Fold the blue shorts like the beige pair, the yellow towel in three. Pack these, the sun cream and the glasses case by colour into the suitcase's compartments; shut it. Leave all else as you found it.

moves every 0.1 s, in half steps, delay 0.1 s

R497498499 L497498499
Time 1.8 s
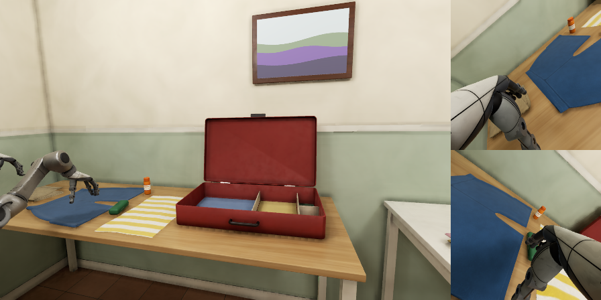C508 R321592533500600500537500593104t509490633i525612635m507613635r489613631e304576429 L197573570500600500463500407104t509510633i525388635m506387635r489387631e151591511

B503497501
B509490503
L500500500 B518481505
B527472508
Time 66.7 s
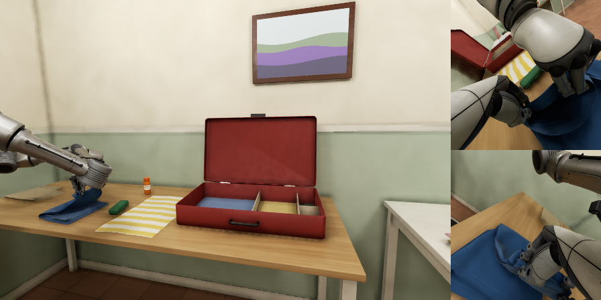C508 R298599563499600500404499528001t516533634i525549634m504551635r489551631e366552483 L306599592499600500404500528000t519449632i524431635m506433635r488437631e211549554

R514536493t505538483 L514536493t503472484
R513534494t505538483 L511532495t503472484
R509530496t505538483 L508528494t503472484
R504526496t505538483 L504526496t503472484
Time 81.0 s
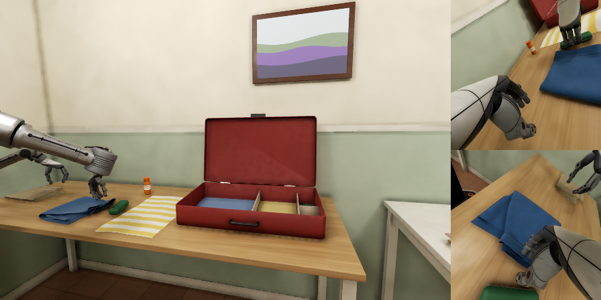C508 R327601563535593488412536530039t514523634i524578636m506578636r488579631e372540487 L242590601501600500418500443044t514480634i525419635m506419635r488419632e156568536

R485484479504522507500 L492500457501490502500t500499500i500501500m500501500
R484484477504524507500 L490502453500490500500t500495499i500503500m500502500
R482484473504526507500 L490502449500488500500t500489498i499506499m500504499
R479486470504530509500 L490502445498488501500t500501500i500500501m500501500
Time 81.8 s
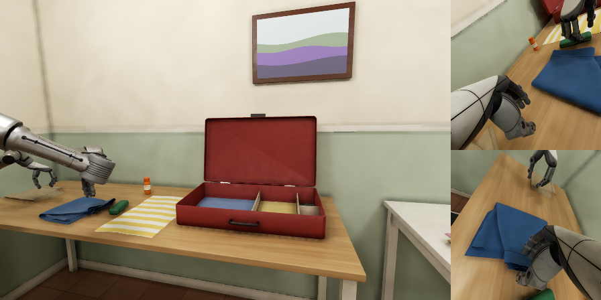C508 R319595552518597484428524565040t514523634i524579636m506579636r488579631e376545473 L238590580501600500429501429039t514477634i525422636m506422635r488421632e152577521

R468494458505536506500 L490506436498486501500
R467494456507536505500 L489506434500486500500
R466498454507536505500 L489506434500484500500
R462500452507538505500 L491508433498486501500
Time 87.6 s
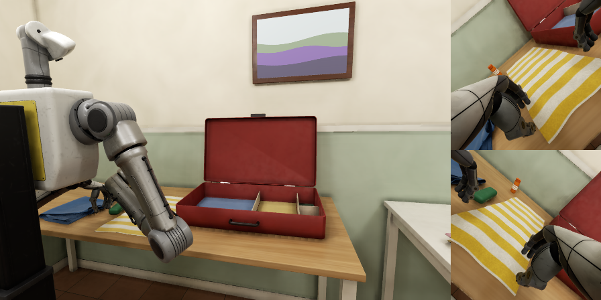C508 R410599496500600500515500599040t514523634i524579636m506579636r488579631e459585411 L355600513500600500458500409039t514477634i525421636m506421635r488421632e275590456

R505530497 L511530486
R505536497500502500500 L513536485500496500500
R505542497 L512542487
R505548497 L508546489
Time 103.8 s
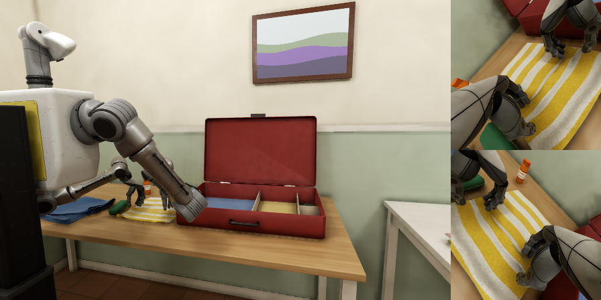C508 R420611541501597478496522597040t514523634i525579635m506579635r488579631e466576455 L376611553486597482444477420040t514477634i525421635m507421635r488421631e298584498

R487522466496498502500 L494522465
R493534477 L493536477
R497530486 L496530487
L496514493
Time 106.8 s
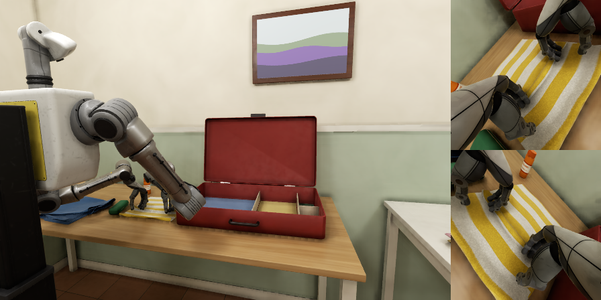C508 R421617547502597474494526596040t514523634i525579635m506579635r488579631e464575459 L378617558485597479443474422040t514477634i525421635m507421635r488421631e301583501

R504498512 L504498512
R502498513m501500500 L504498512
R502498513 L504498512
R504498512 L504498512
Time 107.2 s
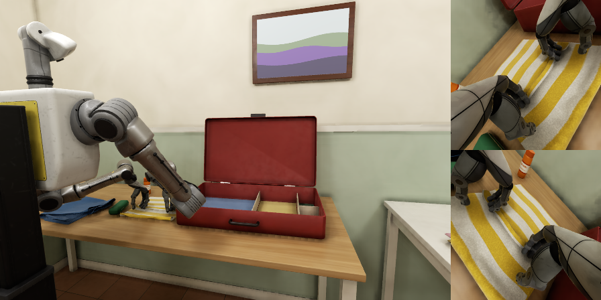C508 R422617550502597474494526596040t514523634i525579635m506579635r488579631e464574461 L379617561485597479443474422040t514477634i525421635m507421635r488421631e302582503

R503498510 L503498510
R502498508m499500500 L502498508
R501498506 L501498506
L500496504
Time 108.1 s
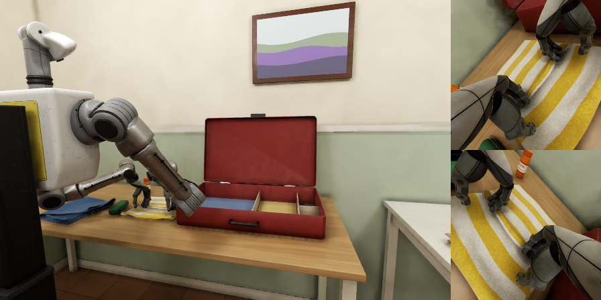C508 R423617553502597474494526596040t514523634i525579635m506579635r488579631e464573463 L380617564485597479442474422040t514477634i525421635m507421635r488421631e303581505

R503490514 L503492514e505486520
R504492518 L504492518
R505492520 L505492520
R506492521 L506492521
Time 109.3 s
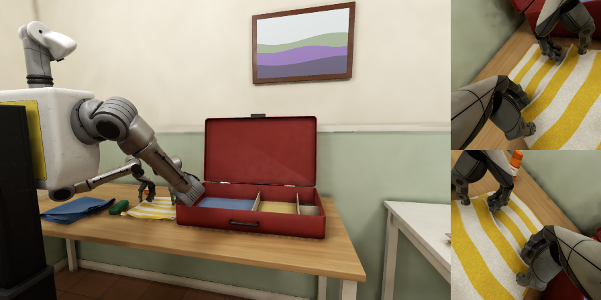C508 R426613565502596474494526596040t514523634i525579635m506579635r488579631e462567473 L384613577484597479443474422040t514477634i525421635m507421635r488421631e309574515

R501494506 L501494506
hold
hold
hold
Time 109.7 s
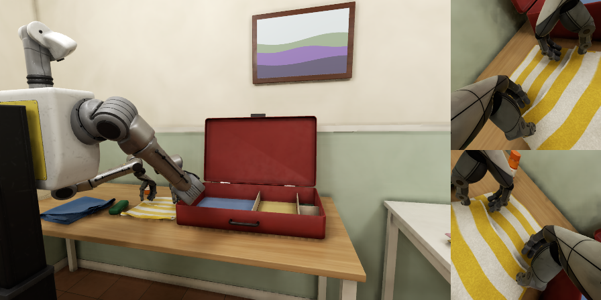C508 R427612567502597474494526596040t514523634i525579635m506579635r488579631e462566475 L384612579485597479443474422040t514477634i525421635m507421635r488421631e310573516

R504498512502502499500t500503500i500497500m500496500r500497500 L499498512504496498500t501496500i500503500m500503500r500503500
R510498529504504500500t501504500i500496500m500495500r500496500e496488520 L501498529505492497500t501495500i500505500m500505500r500505500
R513498545509508500500t501504500i500496500r500496500e493486526 L502498544506490495500r500505500
R517498552511510499500t500502500i500499500m500499500r500497500 L501498551508488494500t500496500i500502500m500501500
R518498558513512500500t501512498i499494499m500497499 L501498555513488494500t501487497i500506498m500503499
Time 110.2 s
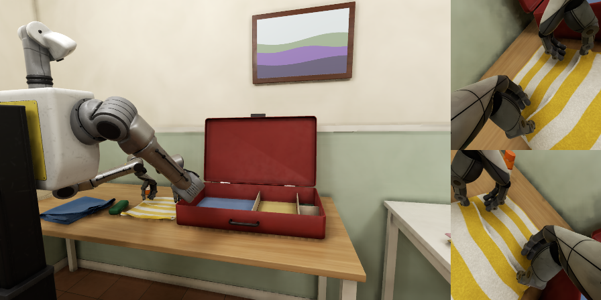C508 R428612571501597476496524597033t515526634i525575635m506575635r488576631e462565478 L385612583487597481445477420032t515473634i525425635m507425635r488425631e311572517

R521496559515514499500t500501500i500499500m500499500 L500498558514486493500t500499500i500501500m500501500
R521496559517514498500t500505499i500497499m500497499 L501498560514486493500t500494499i500504500m500503500
R520498557517514498500t499495501i501502500m500501500 L501498560514486493500t499507501i500498501m500500501
R519500555517514498500i500501501 L499500556516486492500t499505501
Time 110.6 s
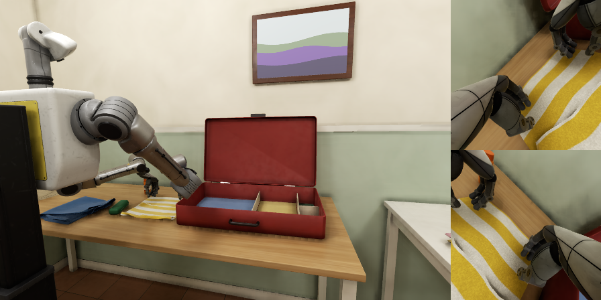C508 R433612585500599485506515599024t515531633i525572635m506572635r489574631e458563483 L385612597493599488453486413023t516467633i525428635m507427635r488426631e314570520

R518502549517512498500 L499502552516486492500
R516510541517512498500 L499512543515488495500
R513518534516510496500 L500520536513490496500e505488511
R510526524513508498500 L498526528513492496500e497488513
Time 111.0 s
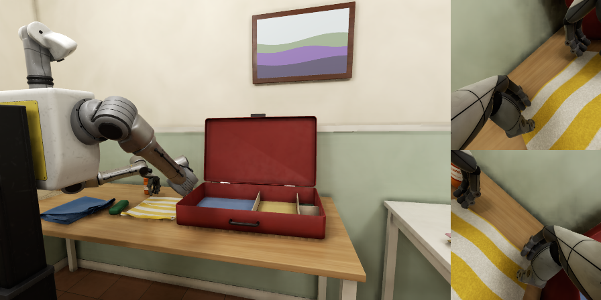C508 R437613595500600495513505599029t515528634i525573636m506573635r489574631e454561487 L386613607498600496460496408028t515472634i525427635m507427636r488426631e317568522

R509526518510506497500 L496526522511492495500e500492509
R502518508 L498518510
R500506500504502498500
hold
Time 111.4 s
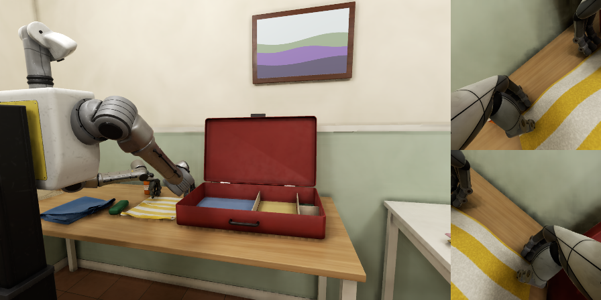C508 R439618601501600502519498598029t515528634i525573636m506573635r489574631e450562488 L386619614501600503466503406029t515472634i525427635m507427636r488426631e316567523

hold
R499498498
hold
L499500498
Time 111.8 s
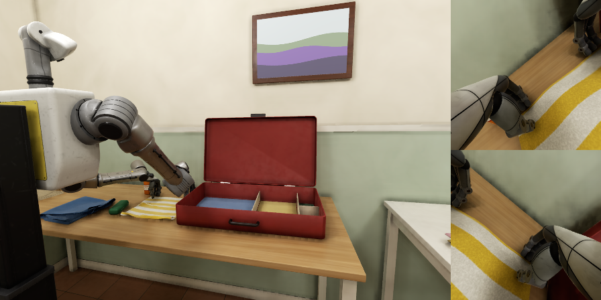C508 R439619601501600503519497598029t515528634i525573636m506573635r489574631e450562488 L386619614502600503466504406029t515472634i525427635m507427636r488426631e316567523

R499502498 L499502498
R499504498 L499504498
R499504498 L499504498
R499504498 L499504498
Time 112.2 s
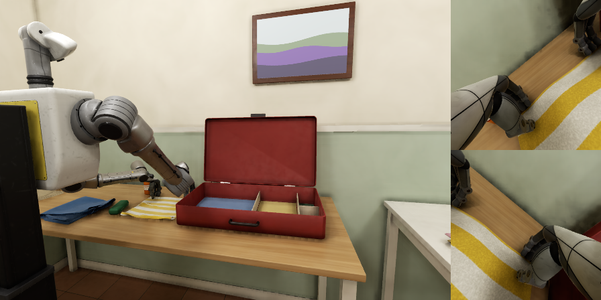C508 R439620601501600503519497598029t515528634i525573636m506573635r489574631e450563488 L386620614502600503466504406029t515472634i525427635m507427636r488426631e316567523

R499504498 L498506496
R499506498
hold
hold
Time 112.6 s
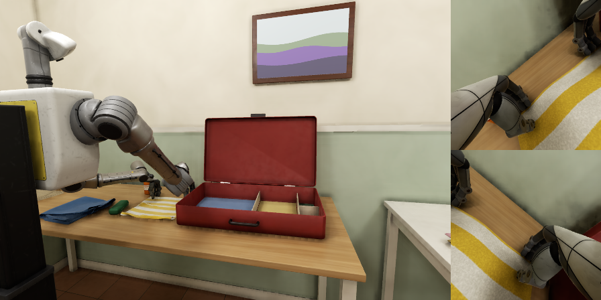C508 R439620601501600503519497598029t515528634i525573636m506573635r489574631e449562488 L386620614502600503466504406028t515471634i525427635m507427636r488426631e316567523

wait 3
Rt500503501i500496500m500498501r500497500 L499506498t501497500i500503500m500504500r500503500
Rt501504501i500494500m500496501r500496500 Lt501495500i500504500m500506500r500505500
Rt501505500i500494500m500495500r500496500 Li500505500r500505500
Rt501507500i500494500m500494500r500496500 Lt501495500i500505500m500506500r500505500
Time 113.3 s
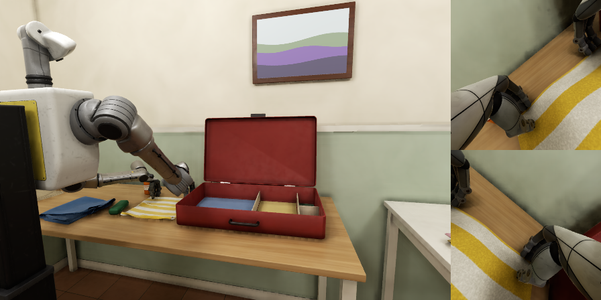C508 R439620601501600503519497598026t515529635i525570636m506572636r489571631e449562488 L386620614502600503466504406025t515471634i525430635m507430636r488429631e317567523

Rt501507500i500494500m500494500r500496500 L500506500t501494500i500505500m500506500r500505500
Ri500494500m500495500r500496500 Li500505500m500506500r500505500
Rt501507500i500494500m500494500r500496500 Lt501493500i500505500m500506500r500505500
R501506497t501507500i500494500m500494500r500496500 Lt501492499i500505500m500506499r500505500
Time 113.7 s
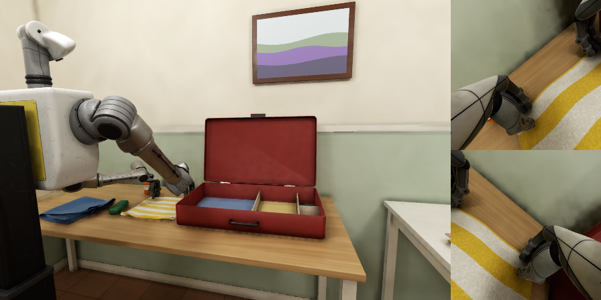C508 R439620601501600503519497598014t516534635i525563636m506565636r489567631e449562488 L386619614502600503466503406017t515469635i525435635m507437636r488435631e317566523

Rt501508499i500493499m500494499r500496500 L499506498t501491499i500505500m500506499r500505500
Rt501508499i500493499m500494500r500496500 Lt502491499i500505500m500506500r500505500
Rt501507499i500494499m500495500r500496500 Li500505500r500505500
Rm500495500r500495500 Lt501493500i500506500m500504500r500505500
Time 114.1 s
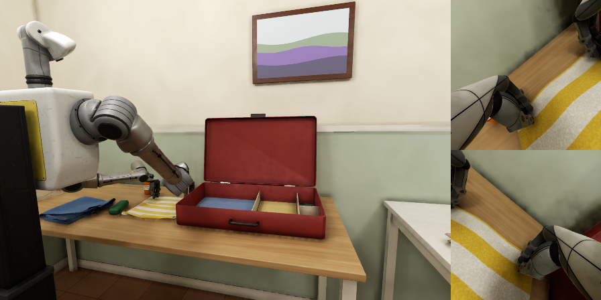C508 R439620601501600503519497598000t517541635i525555636m506558635r489562631e449562488 L386620614502600503466503406004t516463635i525441636m507444635r488441631e317567523

Rt501506500m500495500r500495500 Lt501493500i500506499r500505500
Rt501507499r500495500 Lt501492500
Rt501510498i498496499m500498499r500495500 Lt502491499
R499508498t503524491i496487495m500493496 L498506501t502487496i499505498m500503498
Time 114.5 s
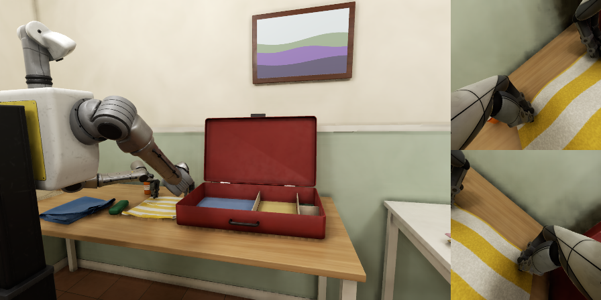C508 R439620601501600503519497598000t517543636i526554636m506552636r489555631e449562488 L386619613502600503466504406000t517459636i525447635m507448636r488448632e317567523

Rt505536482i494479490m499489493 L498504501t503472489i496513494m499507496
Rt506540478i493477489m499488493 Lt505461480i494520490m499511494
R501506497t505540478 Lt505460478i493522489m498512493
Rt505538479 Lt505461479
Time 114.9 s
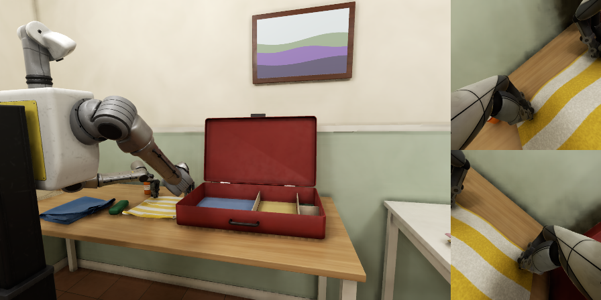C508 R439620601501600503519497598000t518547635i525553635m508551635r489552631e449562488 L386620614502600503466504406000t518454635i525447635m507449635r488448631e317567523

Rt505537479 L499502498t505463479
Rt505536480 Lt505463479m497510494
Rt505536480 L499504498t505463479
Rt505535480 Lt505463480
R499506498t505535480 L499506498t505463480
Rt504535480 Lt505463480
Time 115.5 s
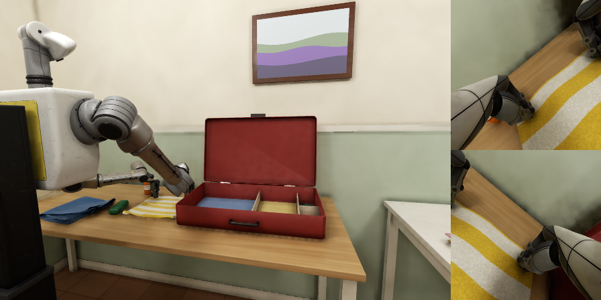C508 R439620601501600503519497598000t518550634i527554636m506544632r489552631e449563488 L386620614502600503466504406000t518453634i526447635m508450635r488448631e317567523

Rt505535480 Lt505463480
Rt504535480 Lt505463480
Rt504535480 Lt505463480
Rt504535480 Lt505463480
R501508497t504535480 Lt505463480
Rt504535480 Lt505463480
R501506497t505535480 Lt505463480
Rt504535480 Lt505463480
Rt504535480 Lt505463480
Rt504535480 Lt505463480
Rt504535480 Lt505463480
Rt504535480 Lt505463480
Rt504535480 Lt505463480
Rt504535480 Lt505463480
Rt504535480 Lt505463480
Rt504535480 Lt505463480
Rt504535480 Lt505463480
R499504498498502501500t504535480 L499504498t505463480
R499498498498504501500t504535480 L500498500499498503500t505463480
R500490500496506502500t504535480 L500492500497496504500t505463480
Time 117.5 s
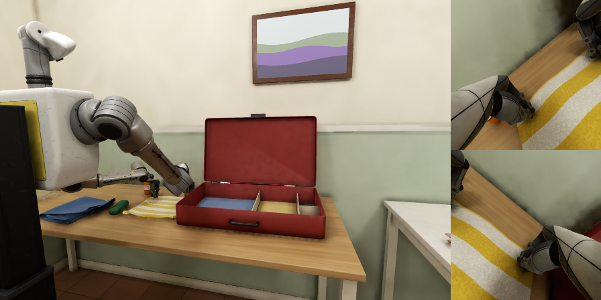C508 R439620601501600503520497598000t518550634i527554636m506544632r489552631e449562488 L386620614502600503466504406000t518453634i526447635m508450635r488448631e317567523

R500484500496506502500t504535480 L501486502495496503500t505463480
R500484500t504535480 L500484500496496502500t505463480
Rt504535480 Lt505463480
Rt504535480 Lt505463480
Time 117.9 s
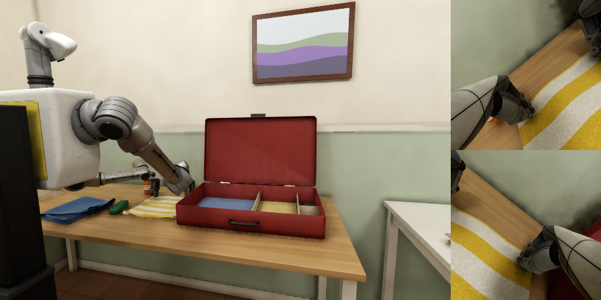C508 R439618602500600501523499597000t518550634i527554636m506544632r489552631e449562489 L386618614500600501468500405000t518453634i526447635m508450635r488448631e318565524

Rt499496501i498500500m501511504r500504500 Lt500501500i499498500m499496501r500496500
R499498498
Ri499500499 Lt500501500
R499496498t499493501i500506501m501511503r500506501 L501496497t499505500i500496500m500493500r500494500
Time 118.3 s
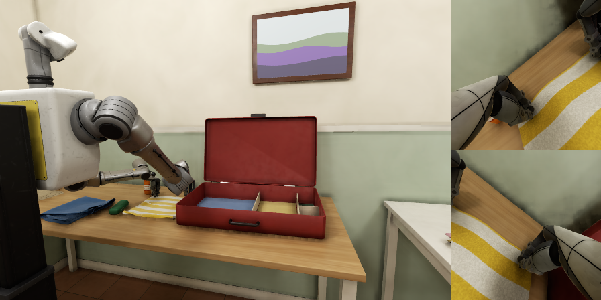C508 R439618602500600501523499597000t518548634i526557637m506548632r489555631e449561489 L386618614499600501469500405000t518454635i526444636m507447635r488445631e318565524

R500494500t497484501i500511500m501519504r500512501 L502494499t498514500i500487501m500485501r500492499
R501492502t497482500i499516499m501524504r500516500 L504494498499500498500t497519500i500481501m500481502r500480501
R502494504t497482500i499514499m500513500r500511499 L504496498i499484500m499486500r500484500
R502496504t498490499i499509499m500510499r500510499 L504496498m500491499
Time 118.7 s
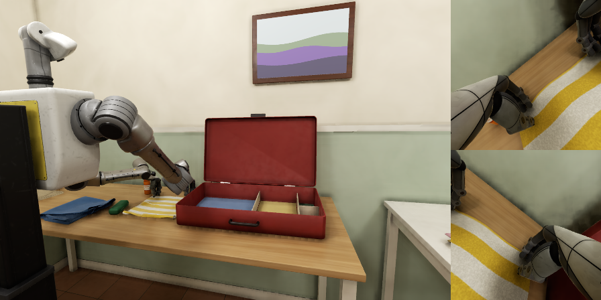C508 R439617602500600501523499597020t516533635i526570636m507569636r489569632e449561490 L387617614500600500469500405024t515470635i526429637m507430636r488430632e319565524

R501496502r500506500 L502496499r500496500
L502498499i500499499r500498500
R499498498 Lm500499500
R499500498 L499500498
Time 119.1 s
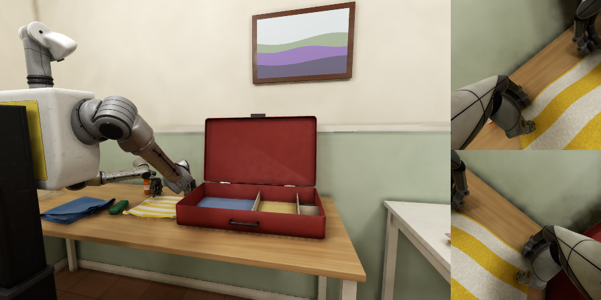C508 R439617603500600501523499597034t515526634i525576635m507576635r489576631e448560490 L387617615500600500469500405034t514474635i525424635m507424635r488423631e319565525

R499502498 L499502498
R499504498 L499504498
L499504498
hold
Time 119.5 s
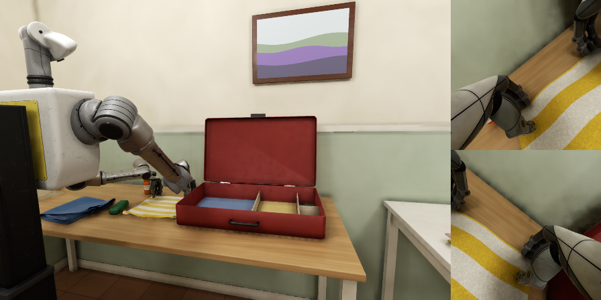C508 R439618603500600501523499597034t514526634i525576635m507576635r489576631e448560491 L387618615500600500469500405034t514474635i525424635m507424635r488423631e320565525

hold
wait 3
R500498496 L500496496
hold
hold
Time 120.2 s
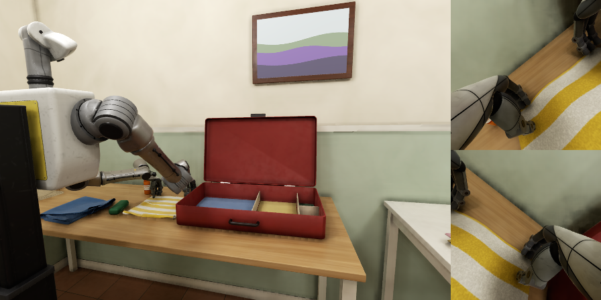C508 R440618603500600501523499597034t514526634i525576635m507576635r489576631e448561491 L387618615500600500469500405034t514474635i525424635m507424635r488423631e320565524

hold
R499500498 L499500498
R499502498 L499502498
R499504498 L499504498
R499504498 L499504498
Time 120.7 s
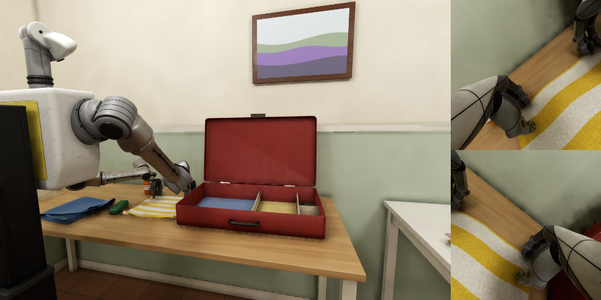C508 R440619603500600501523499597034t514526634i525576635m507576635r489576631e448561490 L387619615500600500469500405034t514474635i525424635m507424635r488423631e320565524

R498504496 L499504498
R498504496 L499504498
R501506497 L498506496
R501506497 L498506496
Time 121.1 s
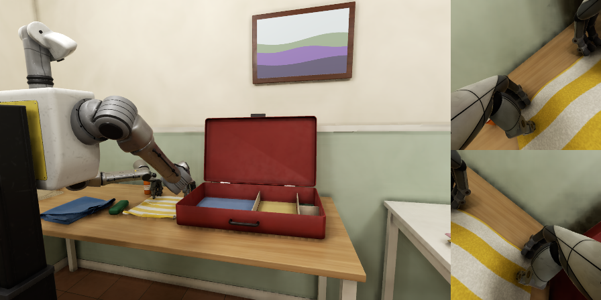C508 R439620603500600501523499597034t514526634i525576635m507576635r489576631e447561490 L387620615500600500468500405034t514474635i525424635m507424635r488423631e320565524

Rm499500500 Lt500501499
hold
L499506498i500501501
L499506498500500500500
Rt500499501 Lt500497500r500503500
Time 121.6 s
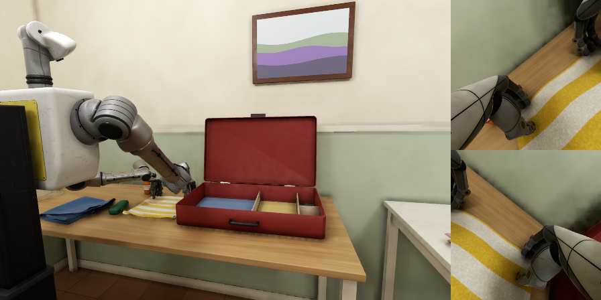C508 R439620603500600501523499597034t514525634i525576635m506576635r489576631e447561491 L387620615500600501468501405035t514475634i525424635m507424635r488423631e320565524

Rm500500501 Lt500500501i500499500r500501500
hold
Rt500503500i500497500m500497500r500496500 Lt500499500i500504500m500503500r500502500
Rt501506500i500495500m500495500r500495500 Lt501495500i500505500m500504500r500505500
Ri500495500m500495500r500495500 Li500505500m500505500
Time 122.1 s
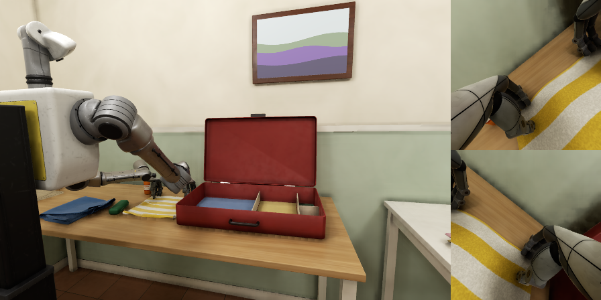C508 R439620603500600501523499597032t514526635i525575635m506574635r489574631e447561491 L387620615501600501468501405032t515473634i525426636m507426635r488426631e320565524

R501506497t501506500i500495500m500495500r500495500 Li500506500m500505500r500505500
Rt501506500i500495500m500495500r500495500 L498506496t501496500i500505500m500505500r500505500
Rt501506500i500495500m500495500r500495500 Lt501496500i500506500m500505500r500505500
R501504497t501507500i500495500m500495500r500495500 Lt501496500i500506500m500505500r500505500
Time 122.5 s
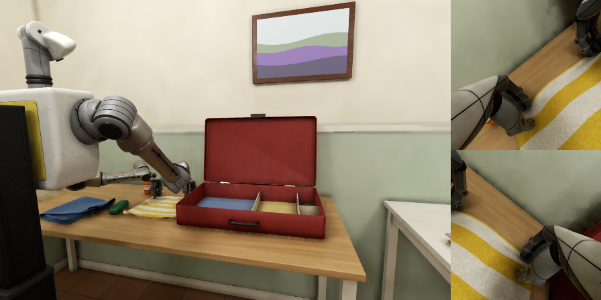C508 R439620603500600501523499597023t515530635i525569635m506569636r489569631e447560491 L388620615501600501468501405022t515469634i525431636m507431635r488431631e320565524

R501504497500502500500t501507499i500495500m500495500r500495500 Lt501496500i500506500m500505500r500505500
R501506497t501507499i500495500m500495500r500495500 Lt501496500i500507499m500505500r500505500
R499506498500500500500t501507500i500494500m500495500r500495500 L497506495t501496500i500507499m500505500r500505500
Rt501505500i500494500m500495500r500495500 Lt501496500i500506500m500505500r500505500
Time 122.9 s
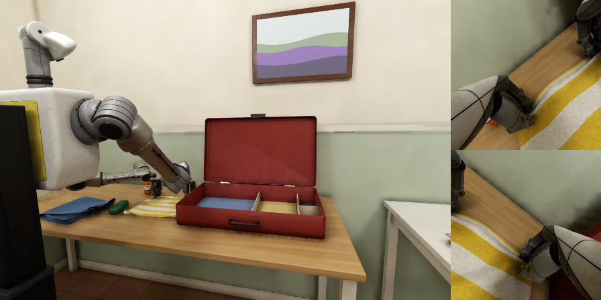C508 R440620603500600500524500597008t516537634i525562636m506561635r489562631e447560491 L388620615501600501468501405009t516464634i525438635m507438635r488439631e320565524

Rt501505500i500494500m500495500r500495500 Lt501496500i500505500m500505500r500505500
Rt501506500i500494500m500495500r500495500 Lt501495500i500505500m500505500r500505500
Rt501506500i500494499m500495500r500494500 Lt501495500i500506499m500505500r500505500
Rt501503499m500494499 Lt501495500i500506499m500506500r500505500
